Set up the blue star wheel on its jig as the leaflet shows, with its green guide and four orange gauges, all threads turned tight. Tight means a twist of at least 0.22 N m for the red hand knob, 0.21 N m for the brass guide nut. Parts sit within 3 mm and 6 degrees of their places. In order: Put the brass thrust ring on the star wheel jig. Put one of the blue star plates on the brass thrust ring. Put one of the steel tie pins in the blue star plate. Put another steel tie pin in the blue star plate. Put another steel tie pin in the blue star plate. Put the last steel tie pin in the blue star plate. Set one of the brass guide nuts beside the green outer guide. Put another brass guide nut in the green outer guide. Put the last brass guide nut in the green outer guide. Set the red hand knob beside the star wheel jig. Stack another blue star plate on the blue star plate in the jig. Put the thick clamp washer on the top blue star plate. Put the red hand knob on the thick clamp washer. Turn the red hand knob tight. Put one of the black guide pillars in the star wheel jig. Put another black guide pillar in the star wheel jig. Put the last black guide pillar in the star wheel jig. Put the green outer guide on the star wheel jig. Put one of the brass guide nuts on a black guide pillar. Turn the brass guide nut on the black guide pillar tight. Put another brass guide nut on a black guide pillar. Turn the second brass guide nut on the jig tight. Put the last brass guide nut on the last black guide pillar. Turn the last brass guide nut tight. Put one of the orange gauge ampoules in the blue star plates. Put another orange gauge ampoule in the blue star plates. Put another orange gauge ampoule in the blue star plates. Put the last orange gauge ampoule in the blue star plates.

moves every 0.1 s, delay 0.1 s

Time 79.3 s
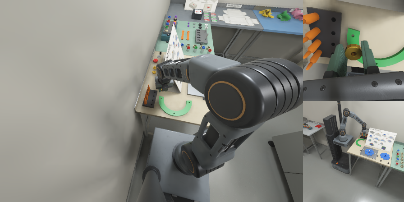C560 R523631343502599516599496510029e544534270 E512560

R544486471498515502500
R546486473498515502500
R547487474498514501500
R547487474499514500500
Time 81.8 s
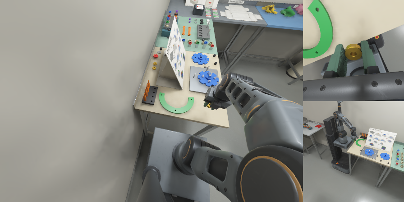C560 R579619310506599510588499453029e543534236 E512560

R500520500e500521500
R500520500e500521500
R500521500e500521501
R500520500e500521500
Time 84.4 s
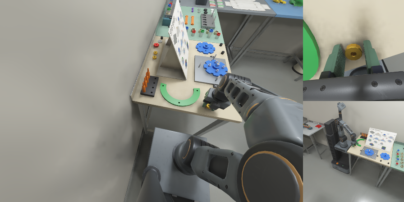C560 R579621310506600508588499453039e544533237 E512560

hold
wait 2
R499495500500497499500
R498489501500492497503
R494484502500481492500
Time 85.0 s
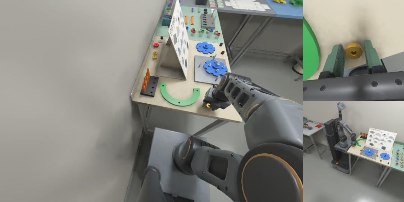C560 R578619310507599509591497458039e543533236 E512560

R490482504500470488500
R486481506499465486500
R484481508497463486500
R483483510496463486500
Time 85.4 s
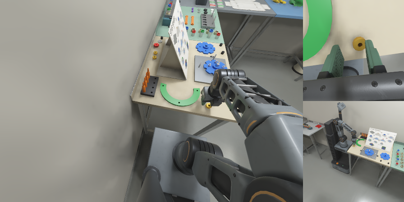C560 R574612312519597513598481497042e543535229 E512560

R482484511496464486500
R480485512495464487500
R479486513495463487500
R478488514495464486500
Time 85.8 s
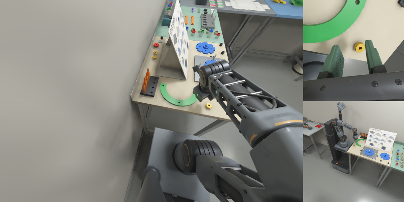C560 R564604317531593521575463555042e550536225 E512560

R477489515495465486500
R476490516495465486500
R475490516496465486500
R474491516497466486500
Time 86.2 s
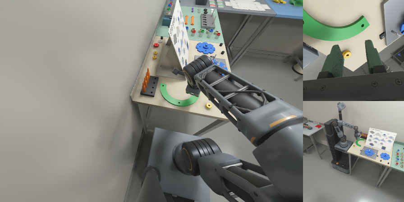C560 R556600323536588531534457583042e555535227 E512560

R473492517497466485500
R471492519497466484500
R470492519498467484500
R469493520499468484500
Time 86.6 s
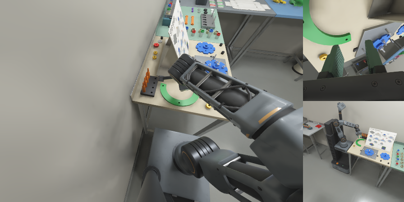C560 R542596331536581547473460588042e558534233 E512560

R469492521499468484500
R468493522500469483500
R467494523501470482500
R466495526502470481500
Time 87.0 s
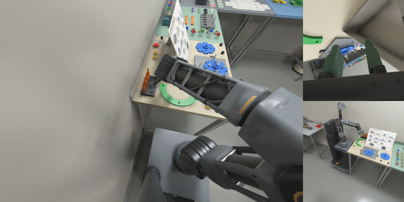C560 R528593341530572562428474565042e556532241 E512560

R466495529502471481500
R466496534502472480500
R468499539502473480500
R473504546502477482500
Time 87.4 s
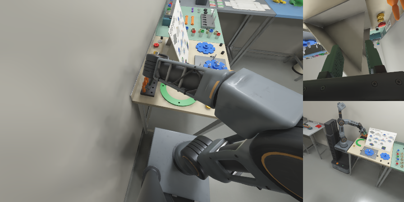C560 R515592352522564573406495533042e552531249 E512560

R480508551501481484500
R489513553499487488500
R496517553497492493500
R502520553496496498500
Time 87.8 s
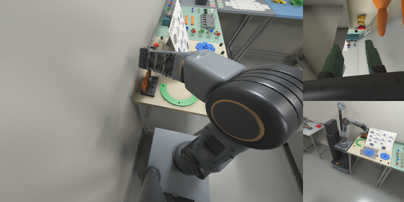C560 R508596374516561578402516509042e541533266 E512560

R505521551495499502500
R506522548495500505500
R505521544496500507500
R504520541497500509500
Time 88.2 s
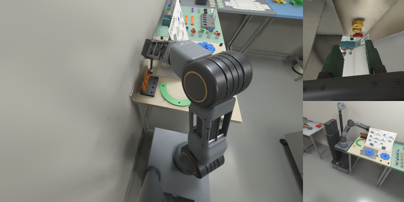C560 R509606397512567573401513504042e535542288 E512560

R502517538497500510500
R500513529498500508500
R500508519499501506500
R501503509500501504500
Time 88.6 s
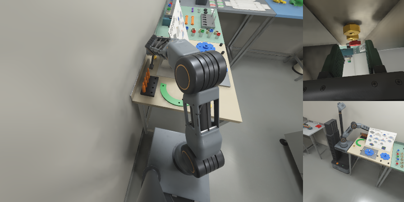C560 R508612409504571571400502504042e534549298 E512560

hold
R501500500
hold
R500501500
R501506500
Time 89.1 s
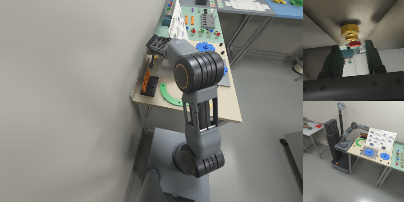C560 R508612410503571571400500504042e534550299 E512560

R500512500
R500516500
R500514500
R501509500
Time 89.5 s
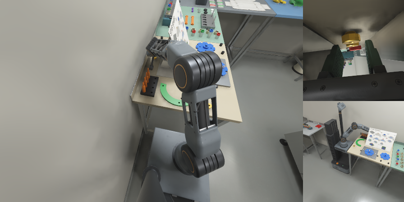C560 R508617410503571571400500504042e533551300 E512560

hold
hold
R500500500500500500460
R500500500500500500460
R500500500500500500460
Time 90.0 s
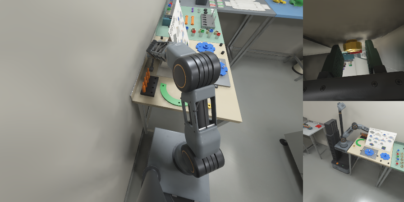C560 R509619410503570571400500504042e533551301 E512560

R500500500500500500460
hold
hold
hold
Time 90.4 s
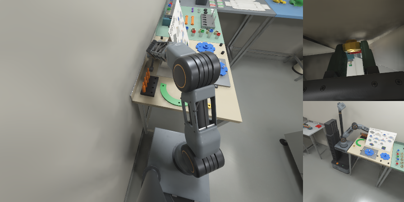C560 R508619410503570571400500504028e533551301 E512560

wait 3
R500495497
R499490492499500499500
R499485482499501497500
R499482473499502496500
R499479466499502495500
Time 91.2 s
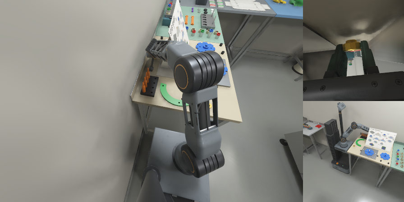C560 R508615405506571570400503505028e534546295 E512560

R501477461499503495500
R503477457500504494500
R506477453501504493500
R509480451503504492500
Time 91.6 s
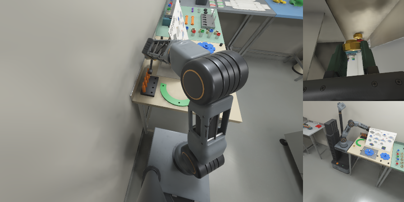C560 R509605388514570570401511509028e537538280 E512560

R513484450505504490500
R517493451507502488500
R521502454507501488500
R528512460504509497500
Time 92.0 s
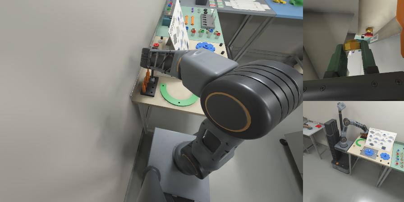C560 R515600367527561575404525514028e543532263 E512560

R533519467501518507500
R533523472500524512500
R530523475499527514500
R526522479500527514500
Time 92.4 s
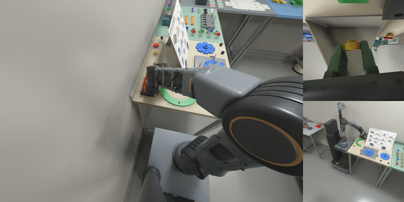C560 R526606354538561569408517535028e546532259 E512560

R523520481500525513500
R516515486500518509500
R510509492500511505500
R504504496500506502500
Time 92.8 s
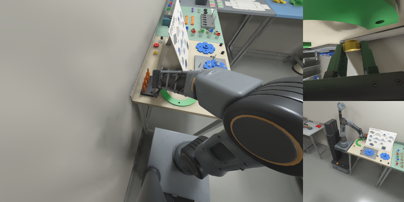C560 R536615346548569554425501566028e546532259 E512560

hold
hold
hold
R500503500
R500506500500500501500
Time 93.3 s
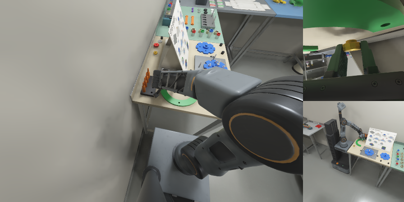C560 R537616346549570552427501568028e546532259 E512560

R500508500
R501507500
R501505500
hold
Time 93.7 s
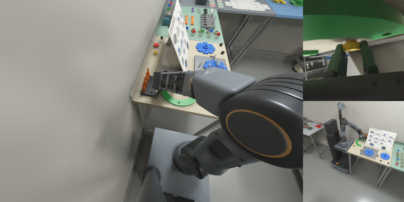C560 R537618346549570552427500568028e545532261 E512560

hold
R500501500500500500510
hold
hold
hold
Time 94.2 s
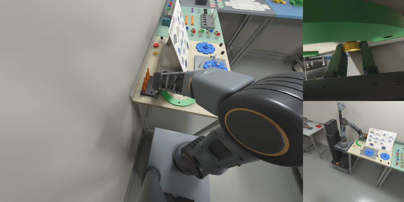C560 R537619346549570552427500568029e545532261 E512560

R500500500
hold
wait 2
R499493501500499499509
R496485503500497498500
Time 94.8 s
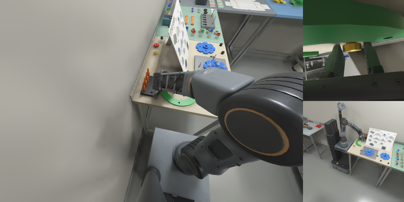C560 R537619345549570552427500568037e545532260 E512560

R489476508501492494500
R481469516503486489500
R473466526505481485500
R467466533506478483500
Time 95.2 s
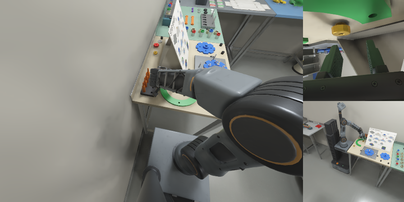C560 R533610349548565559420506560046e546532259 E512560

R463471538507478485500
R463476540507479489500
R466483546506482496500
R472489550506487503500
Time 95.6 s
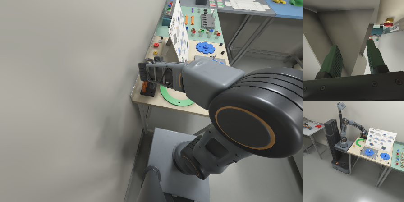C560 R516596367537548580407520531046e540533267 E512560

R482497554505492510500
R492505556503495514500
R499512556501496514500
R502518555500496511500
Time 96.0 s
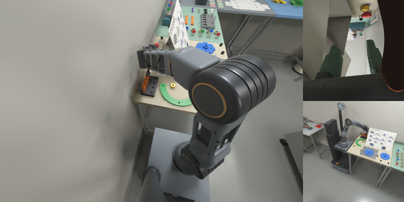C560 R509596389521548585402505521046e535539281 E512560

R503522552500495507500
R504525549499493504500
R503525542499492501500
R503523535499492499500
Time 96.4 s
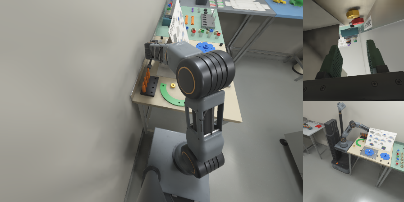C560 R510604408511550586401498514046e534546293 E512560

R502518525500494498500
R502513516500496499500
R501507507500497499500
hold
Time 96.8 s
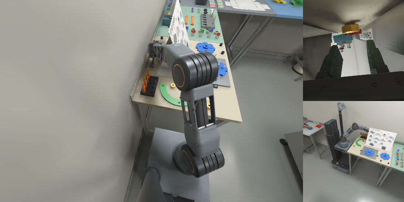C560 R510611420505550586400500505046e533553303 E512560

R501500500500500500500
hold
hold
R500506503
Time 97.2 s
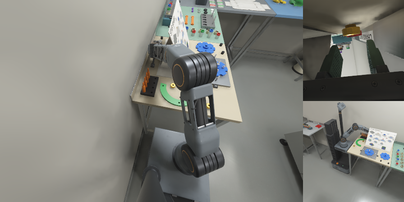C560 R511612420504550586400500504046e534554304 E512560

R501512506
R501515507
R501513506
R501508504
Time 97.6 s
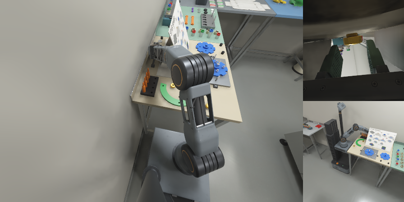C560 R511616422504550586400500504046e533556306 E512560

hold
hold
R500499499500500500460
R500500500500500500460
R500500500500500500460
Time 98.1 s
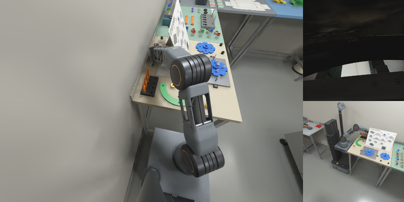C560 R511618423504550586400500504046e533557307 E512560

hold
R500500500500500500460
R500500500500500500466
hold
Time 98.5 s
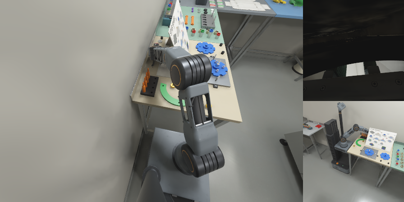C560 R511618423504550586400500504029e533557307 E512560

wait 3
R501494497500501500500
R501488494500502500500
R501481486500504500500
R500477479500506499500
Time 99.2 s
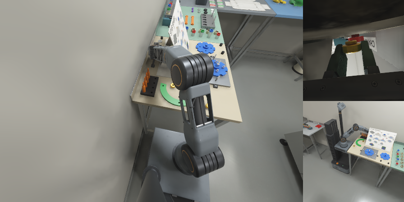C560 R511614420507551586400500507029e533554304 E512560

R500474471500507498500
R499473465499507498500
R499474459499506497500
R499475455500505495500
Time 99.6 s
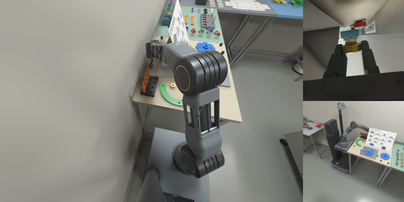C560 R511604409515550585401503516029e533547296 E512560

R500478451501504493500
R501481449502502491500
R504485447503500489500
R508491448505499487500
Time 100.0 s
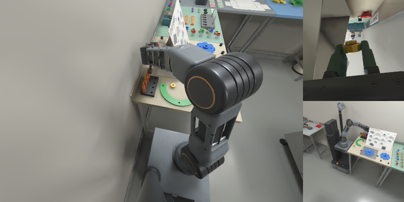C560 R512595385525545586403515520029e537536275 E512560

R515500450505501491500
R522508453504505498500
R530516457502512507500
R536522462500518513500
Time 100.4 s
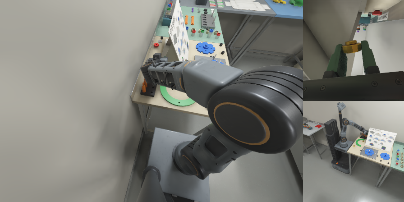C560 R521597365533539586406517528029e543532262 E512560

R539525467499522514500
R542525468499523513500
R544524469499523510500
R545522470499523507500
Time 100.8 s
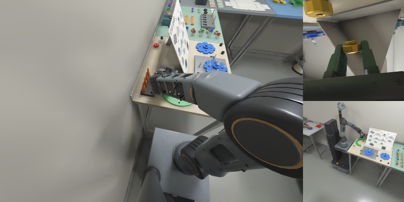C560 R536606353548546575415502553029e546532258 E512560

R541520474498521503500
R534516478498517501500
R525512484499513500500
R516507490500508500500
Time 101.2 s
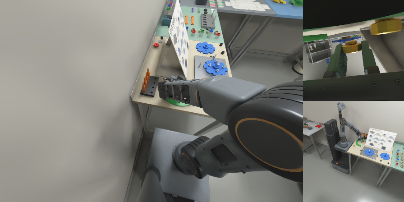C560 R552614342565550557434500575029e547532257 E512560

R508504495
hold
hold
hold
R499502500
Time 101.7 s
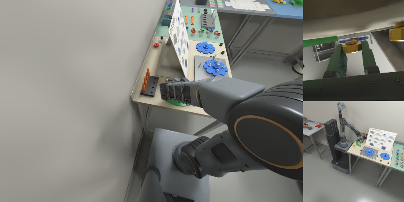C560 R554615340567550555436500577029e547531257 E512560

R499505500
R499507500
R500506500
R500503500
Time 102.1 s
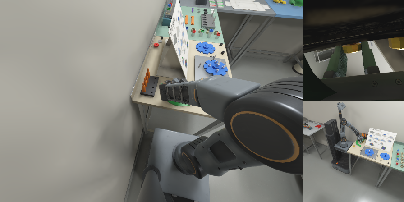C560 R554617340567550555436500577029e546532259 E512560

R500501500
hold
hold
R500500500500500500510
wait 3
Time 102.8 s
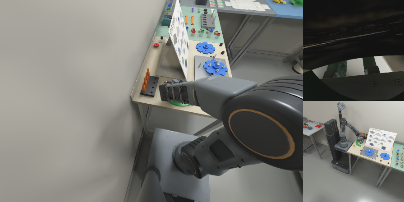C560 R554618340567550555436500577029e546532260 E512560

hold
hold
hold
hold
R499494500499500499521
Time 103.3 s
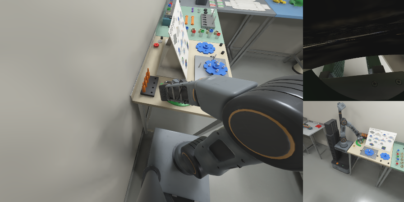C560 R554618340567550555436500577039e546532260 E512560

R496487501499498498500
R487479505498493494500
R477475510497488490500
R466472517498484490500
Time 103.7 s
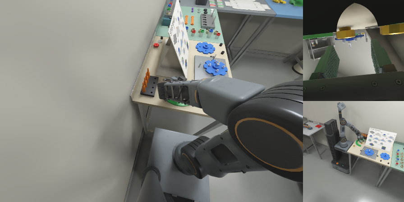C560 R550611342566547559431506572060e547531257 E512560

R459472523499482491500
R455475527500482494500
R454479531502482496500
R456482534503482499500
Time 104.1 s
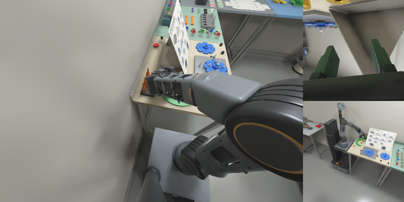C560 R533600352554541574416515553060e546532257 E512560

R457484536504482501500
R460485540504483502500
R465486544505485503500
R475489549505487504500
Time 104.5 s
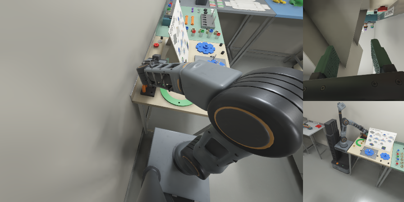C560 R513593370531536588405512529060e540533266 E512560

R484492553505489504500
R495497555505493504500
R503502556504496505500
R508508555503498504500
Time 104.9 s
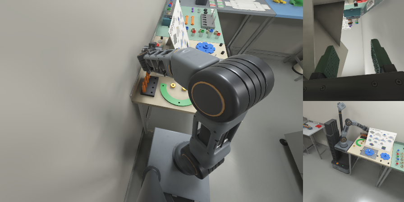C560 R509591393519532593402505519060e536538279 E512560

R511511554503499504500
R511516553502500504500
R512520551502500504500
R510523547501499504500
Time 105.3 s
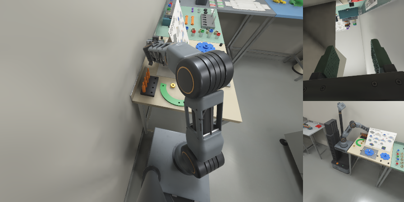C560 R512596413517530594402500518060e533545292 E512560

R507523542500498504500
R504522535499497503500
R503522529498497502500
R501521524498496501500
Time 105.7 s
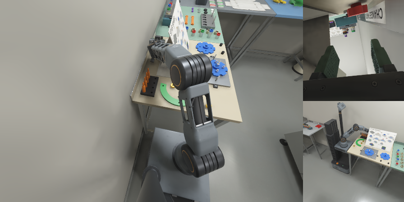C560 R514606431512532594401495515060e533559309 E512560

R500520521498496500500
R500515516499497500500
R500510512499498500500
R501505507
